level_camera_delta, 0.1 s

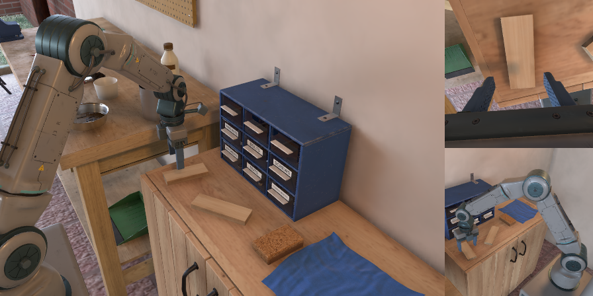R -143 644 957, 0 100 1, 37 0 -93, 72. Camera 716, -1 54 84, 100 1 0

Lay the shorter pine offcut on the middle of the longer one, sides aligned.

R502509500
